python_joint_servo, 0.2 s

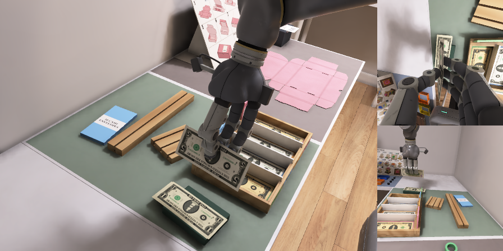R joints -7 1 -12 117 0 73 63, 485 46 180, 6 30 -95, -15 -94 -31, 0, tips 0 -10 175, 30 11 178, 0 12 178, -30 11 178. Torso joints 599. Camera 330 522 602, 33 -73 -60, -87 -48 10
arm.servo_j([-0.119, 0.013, -0.215, 2.043, 0.006, 1.274, 1.108])
arm.gripper.move(0.000)
arm.move_thumb(0.000, -0.010, 0.175)
arm.move_index(0.030, 0.011, 0.178)
arm.move_middle(0.000, 0.012, 0.178)
arm.move_ring(-0.030, 0.011, 0.178)
torso.move(0.599)

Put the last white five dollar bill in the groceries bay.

arm.servo_j([-0.060, -0.011, -0.266, 2.040, -0.041, 1.365, 0.968])
arm.move_thumb(0.000, -0.009, 0.174)
arm.move_middle(0.000, 0.006, 0.175)
arm.move_ring(-0.030, 0.010, 0.178)
